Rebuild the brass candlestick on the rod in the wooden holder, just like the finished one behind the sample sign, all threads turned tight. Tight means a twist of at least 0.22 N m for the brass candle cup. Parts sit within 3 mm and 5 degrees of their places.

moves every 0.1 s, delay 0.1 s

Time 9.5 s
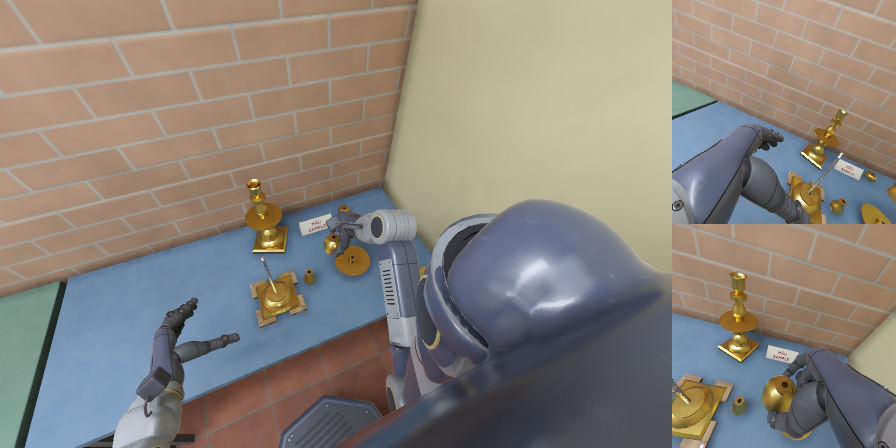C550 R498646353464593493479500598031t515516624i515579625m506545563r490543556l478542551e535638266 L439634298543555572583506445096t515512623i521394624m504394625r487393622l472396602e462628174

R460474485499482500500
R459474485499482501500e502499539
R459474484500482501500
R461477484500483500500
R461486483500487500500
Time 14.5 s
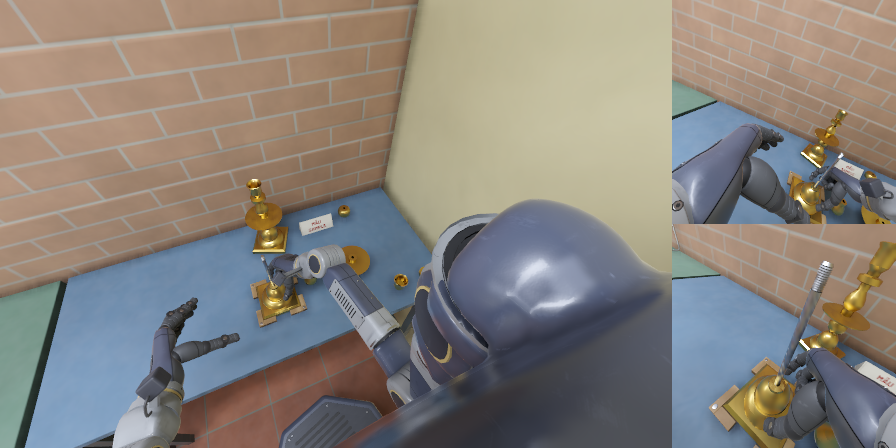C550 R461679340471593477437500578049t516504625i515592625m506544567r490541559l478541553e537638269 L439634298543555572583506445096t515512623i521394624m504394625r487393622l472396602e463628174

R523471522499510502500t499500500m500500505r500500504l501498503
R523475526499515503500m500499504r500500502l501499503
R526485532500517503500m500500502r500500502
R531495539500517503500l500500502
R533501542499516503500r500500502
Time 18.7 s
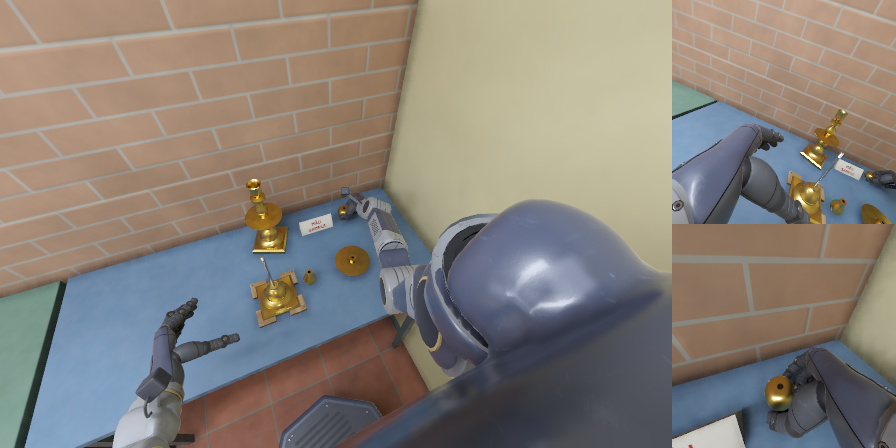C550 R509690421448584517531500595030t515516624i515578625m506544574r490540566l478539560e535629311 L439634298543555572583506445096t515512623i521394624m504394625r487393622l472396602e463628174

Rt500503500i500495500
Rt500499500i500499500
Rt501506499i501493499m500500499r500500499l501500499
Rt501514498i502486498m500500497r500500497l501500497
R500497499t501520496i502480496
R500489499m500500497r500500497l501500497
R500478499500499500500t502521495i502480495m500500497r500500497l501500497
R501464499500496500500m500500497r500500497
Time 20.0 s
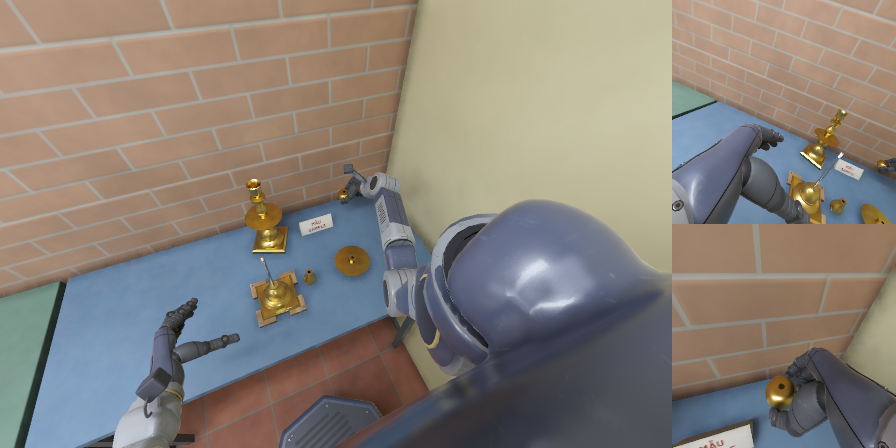C550 R508665418447584509517500599025t514519624i515574625m506544567r491540559l479539553e537629310 L439634298543555572583506445096t515512623i521394624m504394625r487393622l472396602e462628174

R480463468500487500500t503520496m500500497r499501498
R477470463500487500500
R475477459500487501500m500501498r499501499l500501499
R473481457500488501500
R473483457499488500500
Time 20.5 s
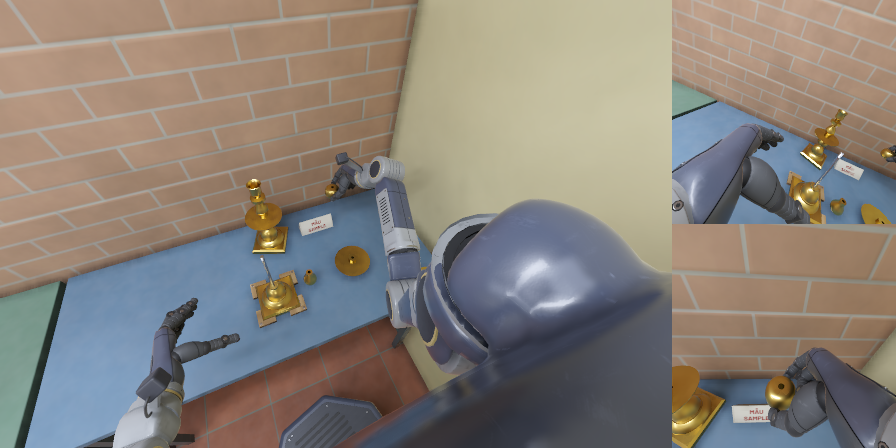C550 R497647401446584497493499600025t515519624i515574625m506544563r490541557l479540552e538632304 L439635298543555571583506445096t515512623i521394624m504394625r487393622l472396602e463628174

R473483457499488500500r500502499l500501499
R473483456500489501500
R473483456500489501500
R473483456499488500500
R473483457499488500500
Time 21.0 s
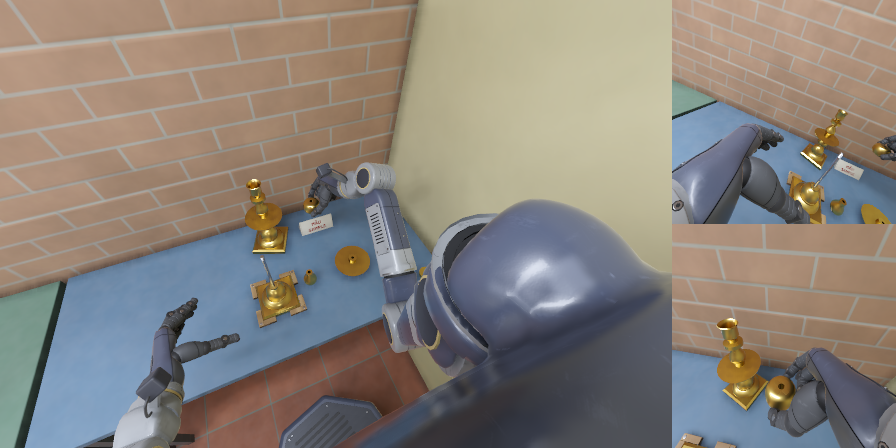C550 R483638377448584486473499596026t515519624i515574625m506545562r490543556l478542551e536636295 L439635298543555572583506445096t515512623i521394624m504394625r487393622l472396602e463628174

R473483457500489500500
R473484457500489500500
R474484458499489501500
R475486458499489501500
R477492461500492500500
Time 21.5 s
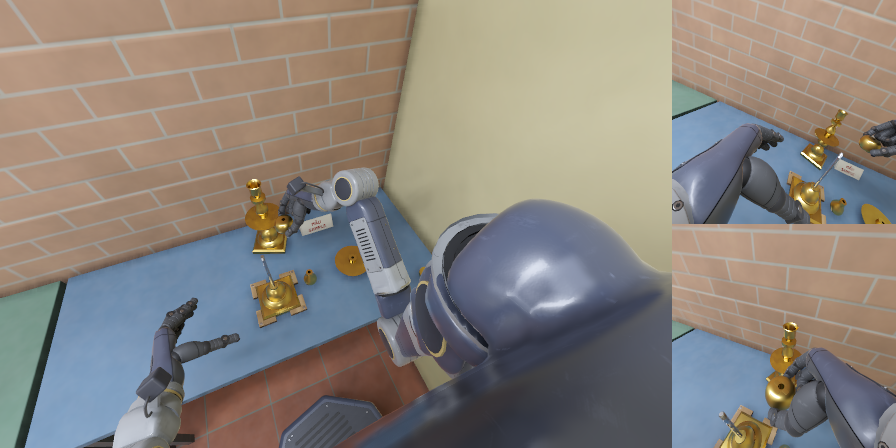C550 R467629352452584474452500588026t515519624i515574625m506545562r490543556l478542550e534637291 L439635298543555572583506445096t515512623i521394624m504394625r487393622l472396602e463628174

R479500465500495500500
R484504473
R490505482
R496503491500499500500
hold
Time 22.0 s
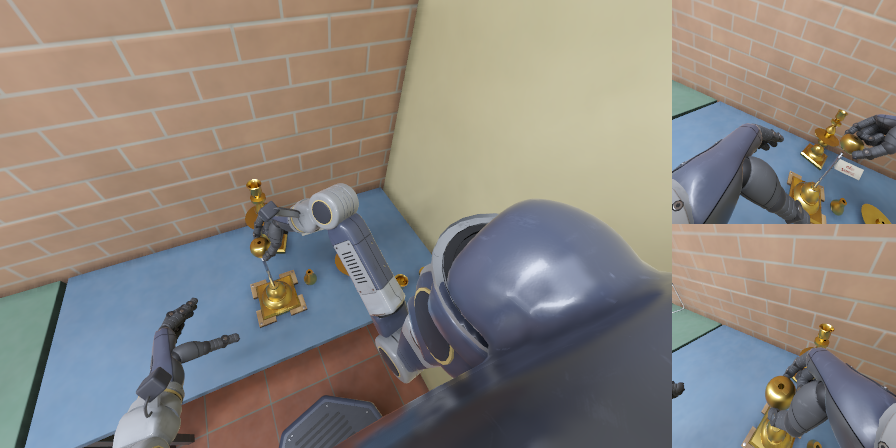C550 R458630338454584471446500584026t515519624i515574625m506545562r490543556l478542550e534638286 L439635298543555572583506445096t515512623i521394624m504394625r487393622l472396602e463628174

R501499500
hold
hold
hold
R500502499t501521496
R500506499
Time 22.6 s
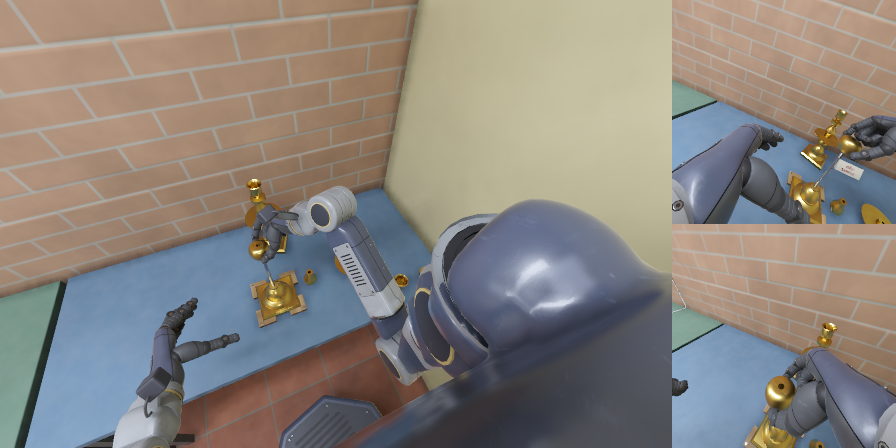C550 R457630337455584471446500584026t515519624i515574625m506545562r490543556l478542550e534638285 L439635298543555572583506445096t515512623i521394624m504394625r487393622l472396602e463628174

R501506499
R501505499
R501506499
R501510499
R501519499
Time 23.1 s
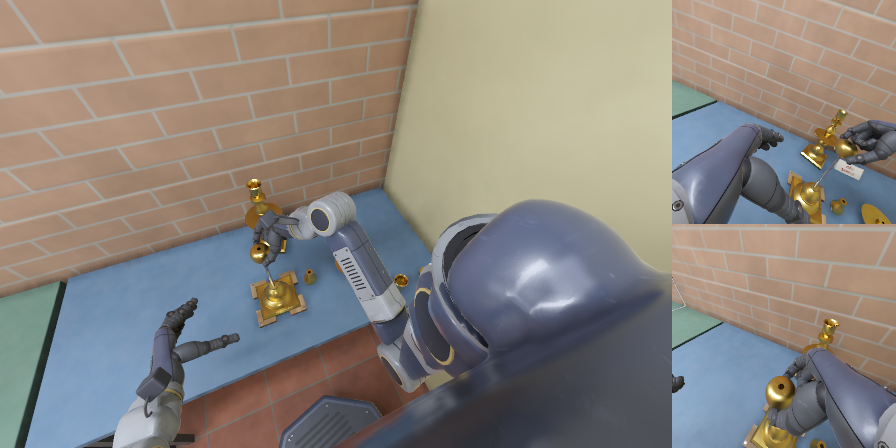C550 R457634337455584470446500584026t515519624i515574625m506545562r490543556l478542550e535638282 L439635298543555572583506445096t515512623i521394624m504394625r487393622l472396602e463628174

R501529499
R501535499
R501539499
R501541499
R501540499
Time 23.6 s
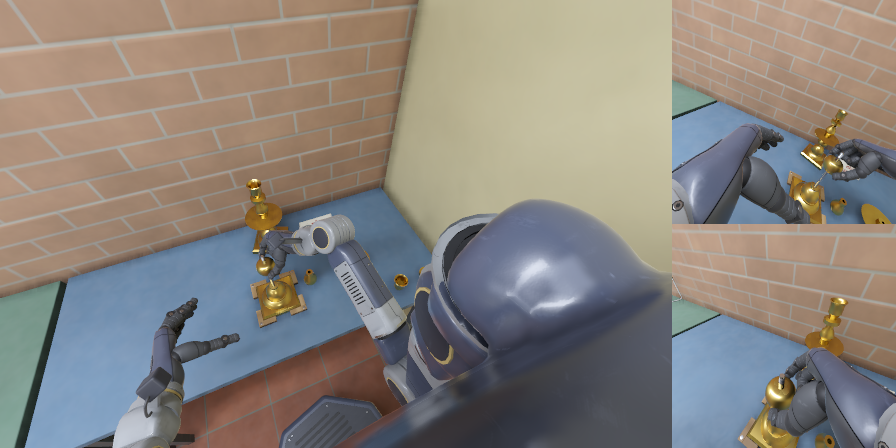C550 R457651337455584470445500584026t515519624i515574625m506545562r490543556l478542550e537639272 L439635298543555572583506445096t515512623i521394624m504394625r487393622l472396602e463628174

R501535499
R501529499
R501519499
R501511499
hold
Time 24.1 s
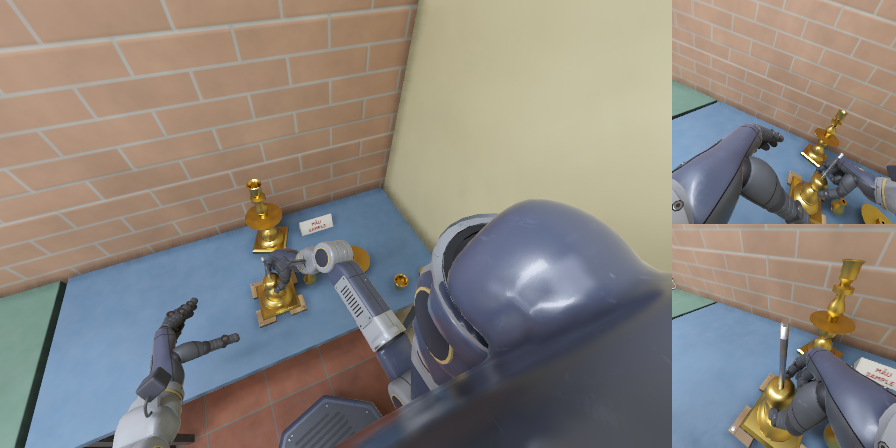C550 R458669337455584470445500584025t514519624i515574625m506545562r490543556l478542550e538638266 L439635298543555572583506445096t515512623i521394624m504394625r487393622l472396602e463628174

R500500499
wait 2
Rt502516497i502485497
Rt501505499i501495499
R501499499500501500500t500499500i500501500
R502498500500502500500t500498500i500502500
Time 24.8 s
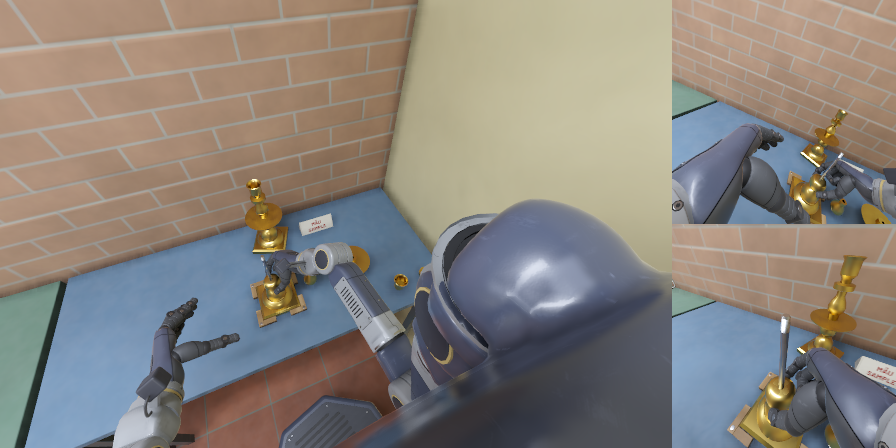C550 R457670337455584471446500584027t515518624i515576625m506545562r490543556l478542550e538638266 L439635298543555572583506445096t515512623i521394624m504394625r487393622l472396602e463628174

R508494504t500497500i500503500
R516490509t500496500i500504500
R526487514500502500500t500489500i500511500m500499505r500498504l500498504
R535488518500504500500m500499506r500499503l500499503
R542493519500509499500m500500506r500498507l501498506
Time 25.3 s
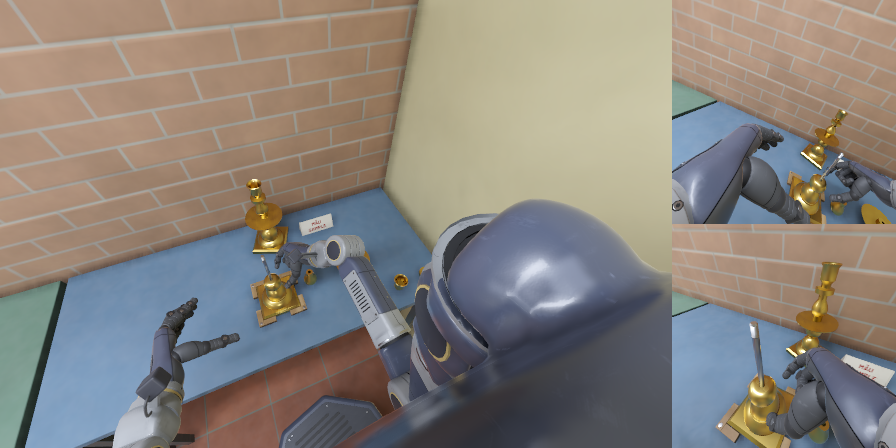C550 R466666342454584472449500586039t515510625i515584625m506544565r490542558l478541552e537638266 L439635298543555572583506445096t515512623i521394624m504394625r487393622l472396602e463628174

R547500519501514498500m500500506r500500504l501499503
R549503518501516498500m500500505r500500504l500500502
R549503517501517498500m500499504r500500502l500500502
R549504518500517497500r500500502
R550504518500517497500m500500501
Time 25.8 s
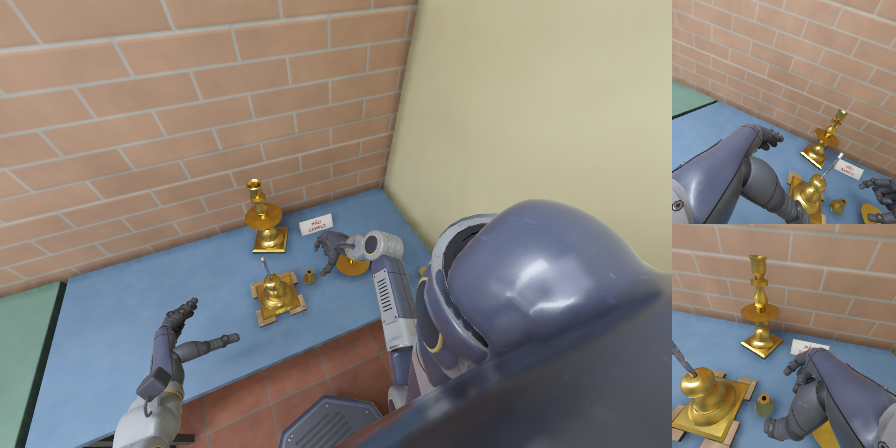C550 R495666355451586488478501598045t515505624i515588625m506543573r490541564l478539558e534637260 L439635298543555572583506445096t515512623i521394624m504394625r487393622l472396602e462628174

R549504518501517497500m500500501r500500501l501500502
R548505518501517497500r500499501
R545507517500517498500
R539510515500515498500r500499501
R521513510501509498500
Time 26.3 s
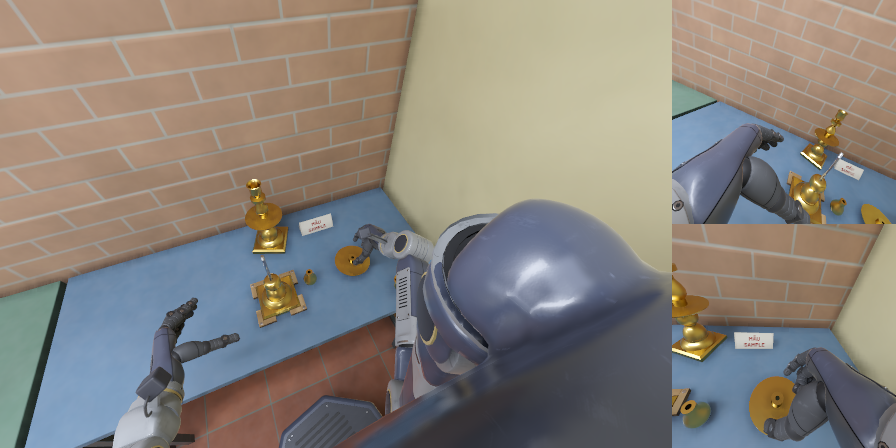C550 R520670365453588504509501600045t515505624i515588625m506543574r490540566l479539559e532637261 L439635298543555572583506445096t515512623i521394624m504394625r487393622l472396602e462628174

R505515505501504499500
R498510501
hold
hold
hold
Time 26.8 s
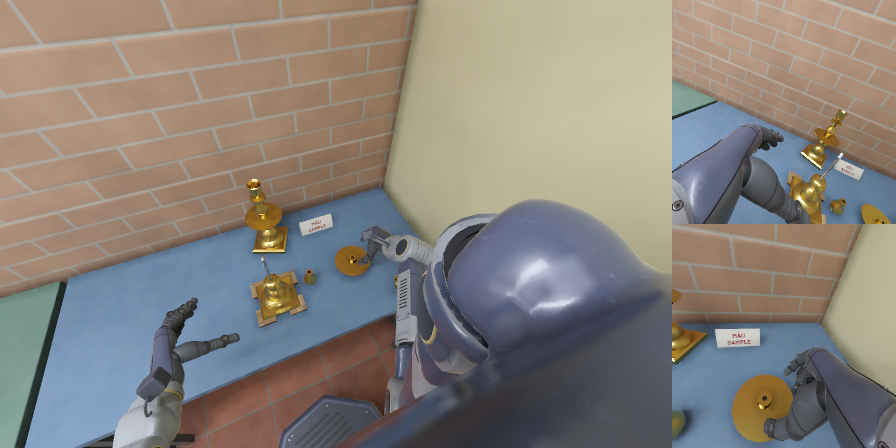C550 R521675366454589506513500599045t515505624i515588625m506543574r490540566l479539560e532637261 L439635298543555572583506445096t515512623i521394624m504394625r487393622l472396602e463628174

R496508500t500504500i500495500
R491517501500501500500t500511500i500487500e497500500
R488521502t500511500i500487500
R489522501t500511500i500489500
R490518500t500508500i500495500
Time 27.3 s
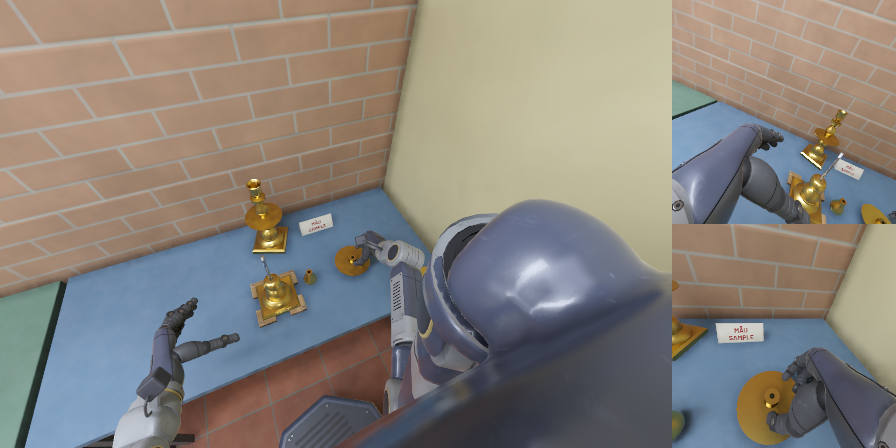C550 R517684367454589506514500599028t515516624i515575625m506543574r490540566l479539560e532637261 L439634298543555572583506445096t515512623i521394624m504394625r487393622l472396602e463628174

R494512500t501500500
R497505500t501506499i501490499m500500498r500500498l500500498
Rt500500499i500499500m500501500r500501500l500499500
Rt500509499i500493499m500500499r500500499l500500499
Rt499500500i499504500m500500501r500500501l500500501
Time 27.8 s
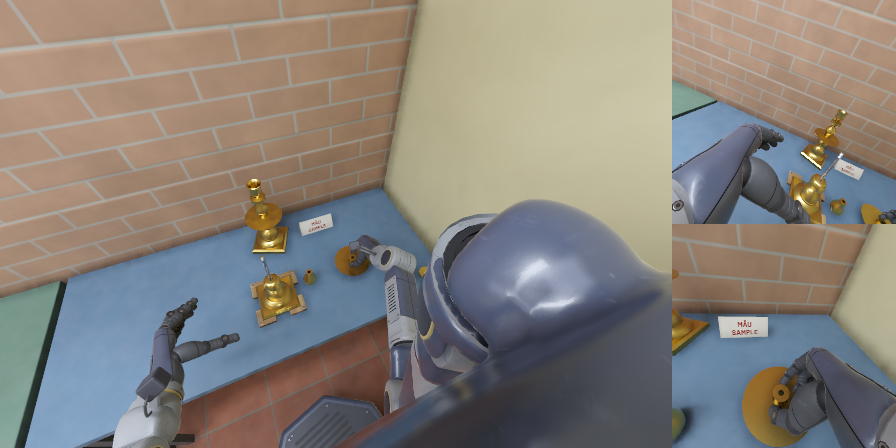C550 R515687368454589506513500599019t515522624i516569625m506544573r490540565l479539559e532637261 L439634298543555572583506445096t515512623i521394624m504394625r487393622l472396602e462628174

hold
Rt500497501
hold
R501500499
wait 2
R501499500
hold
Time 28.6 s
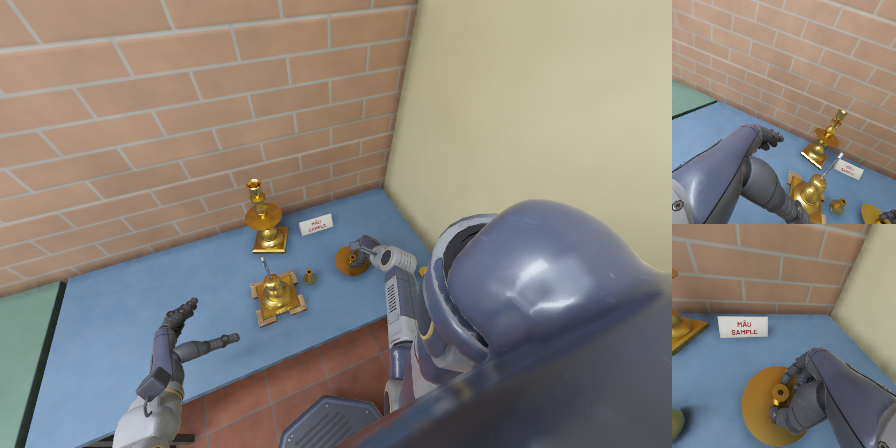C550 R515687367454589506514500599021t515522625i515571625m506543574r490540566l478539559e532637261 L439634298543555572583506445096t515512623i521394624m504394625r487393622l472396602e462628174

Rt500507500i500496501
hold
Rt500506500i500495500
Rt500501500i500493500
Ri500493500
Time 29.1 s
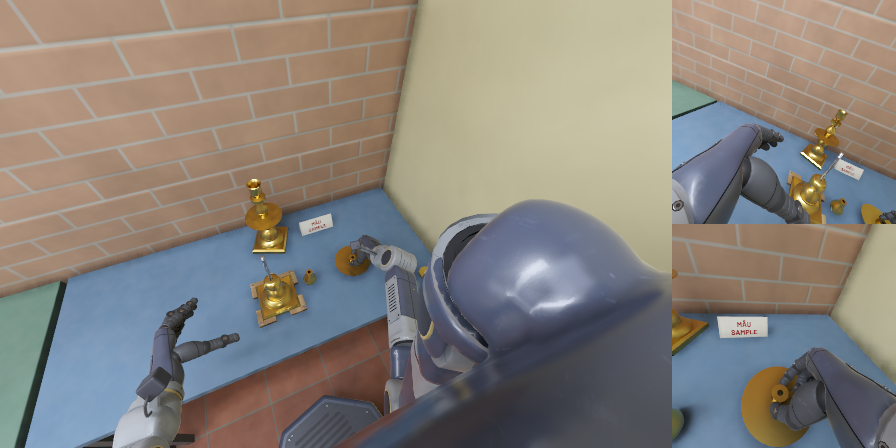C550 R515687368454589506514500599014t515527625i515567626m506543574r490540566l478539559e532637261 L439634298543555572583506445096t515512623i521394624m504394625r487393622l472396602e462628174

Ri501494500
Rt500506498i501495498
Rt501514496i502489496m500500498r500500498l501500498
Rt502521494i503483494m500500497r500500497
Ri503482494m500500497l501500497
R500494499m500500497r500500497
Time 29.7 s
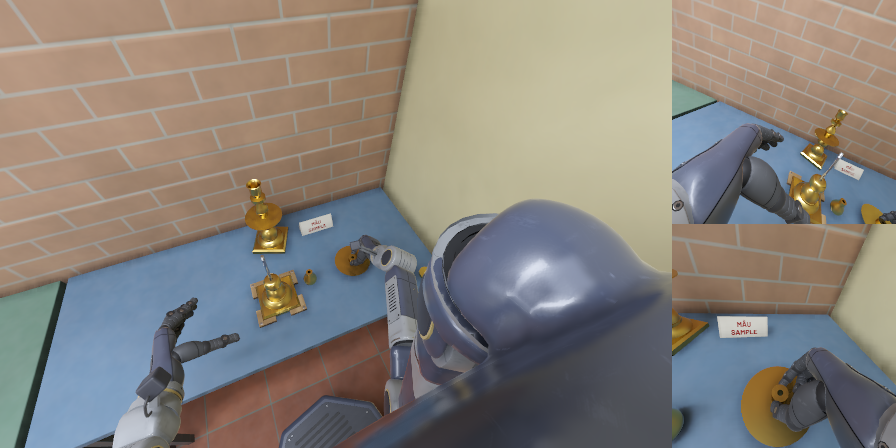C550 R515687368454589506514500599010t515528624i516563626m506544572r490540564l479539558e532638261 L439634298543555572583506445096t515512623i521394624m504394625r487393622l472396602e462628174

R500485499m500500497r500500497l501500498
R496473497500497500500i502481493m500500497l500500498
R490463494500493500500m500500497r500500497l500500498
R484457491500490500500
R480456489500488500500t503519494m500500497r500501497l500501498
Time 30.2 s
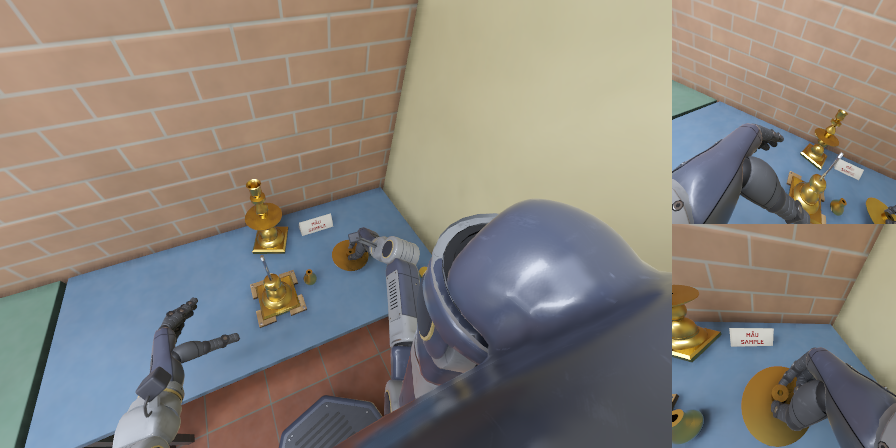C550 R512674366454589503507500600010t515528624i516563626m506544567r490540560l479539554e532637260 L439634298543555572583506445096t515512623i521394624m504394625r487393622l472396602e462628174

R477456488500486500500
R476456488500486501500m500500497l500501498
R476456488500486501500m500501498r500501498
R476456488500485500500
R476456487500485500500t503519494m500501499r499501499l500501499
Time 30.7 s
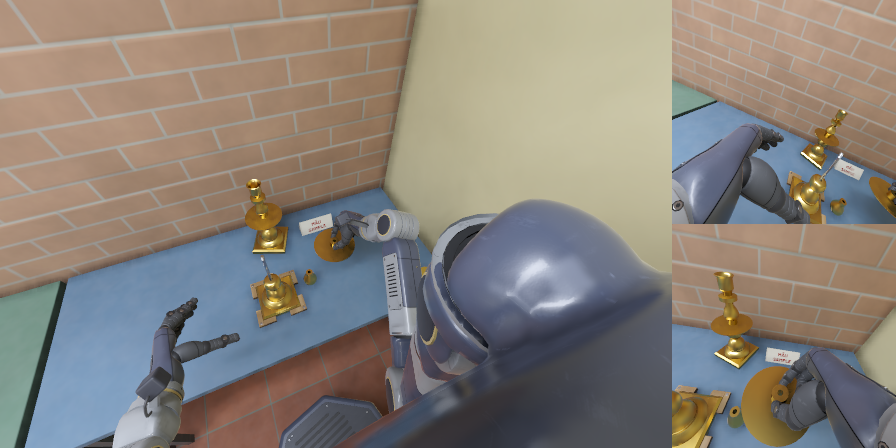C550 R499651359455589492481500598010t515529624i516563626m507544564r490541557l478541552e534638267 L439634298543555572583506445096t515512623i521394624m504394625r487393622l472396602e462628174

R476456487500486501500
R474458486500485501500
R472460485499485500500r500502499
R468465484499485500500
R464473481500485500500
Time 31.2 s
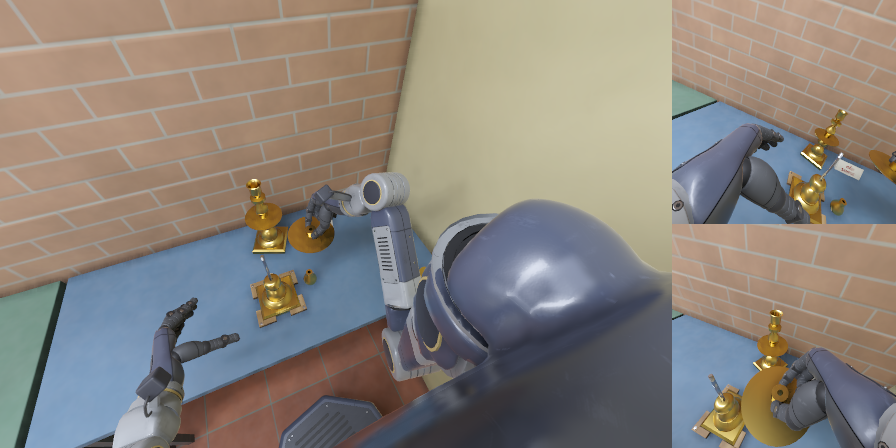C550 R482627351460589478452500588011t515529624i516563625m507545563r490543556l478542551e535637289 L439634298543555572583506445096t515512623i521394624m504394625r487393622l472396602e462628174

R462485480500487500500
R464496480500492501500
R468503481
R471506483
R475505486
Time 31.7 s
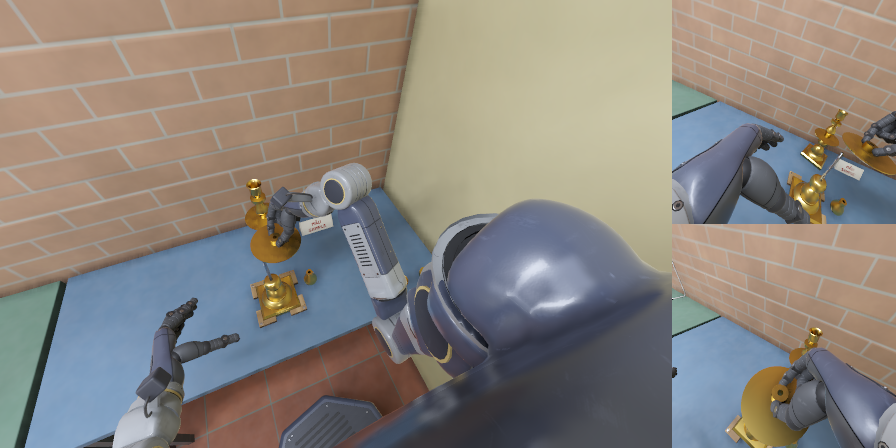C550 R463625341463589473441500581011t515529624i516563625m507545563r490543555l478542551e532636293 L439634298543555572583506445096t515512623i521394624m504394625r487393622l472396602e463628174

R481504489
R488502492
hold
hold
hold
